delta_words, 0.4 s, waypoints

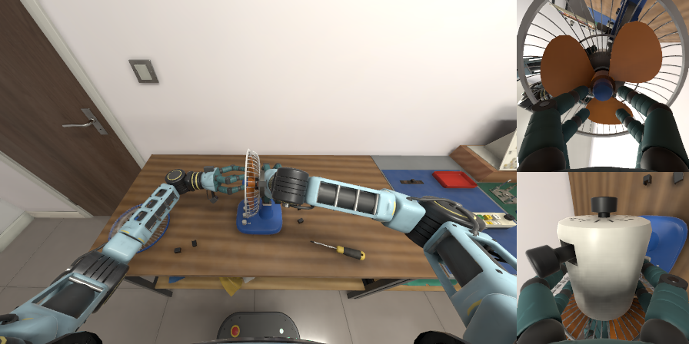R 36 446 365, -13 75 65, -1 65 -76, 81, tips 19 -47 131, 19 51 131, -19 50 132, -19 -47 132. L -52 434 376, 100 -8 1, 2 37 93, 38, tips 18 27 131, 19 -27 131, -19 -27 131, -19 27 131. Base. Head 0 47. Camera 680, 0 73 68, 100 0 0

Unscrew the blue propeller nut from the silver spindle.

R left 2 down 1 near 1 tipaway 0 close 15t500541492i499435478m499436480r499562478 L right 0 tipaway 0 close 24t500488500i500512500m500511500r500489500 B500500500
